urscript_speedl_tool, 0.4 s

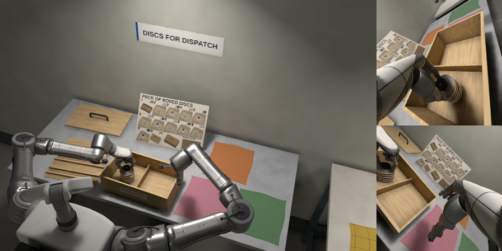R -22 1307 1075, 0 100 0, 3 0 100, 104, tips 9 -10 133, 25 112 135, 6 113 135, -11 113 131. L -300 1433 1209, -2 100 1, -95 -1 -31, 22, tips 14 -24 134, 16 -78 135, 7 -47 80, -11 -44 71. Base. Camera 1539, 1 68 73, 100 -2 0

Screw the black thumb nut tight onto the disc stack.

speedl(in_tool([0.000, 0.000, 0.000, 0.00, 0.00, 0.00]), a=5) # right
rq_move(0) # right
set_thumb([0.000, 0.000, 0.000]) # right
set_index([0.000, 0.000, 0.000]) # right
set_middle([0.000, 0.000, 0.000]) # right
set_ring([0.000, 0.000, 0.000]) # right
speedl(in_tool([-0.001, 0.000, 0.000, 0.00, 0.00, 0.00]), a=5) # left
rq_move(246) # left
set_thumb([0.002, -0.019, -0.003]) # left
set_index([0.003, 0.021, -0.004]) # left
set_middle([0.000, 0.000, -0.009]) # left
set_ring([0.000, 0.000, -0.008]) # left
set_base([0.000, 0.000, 0.000])
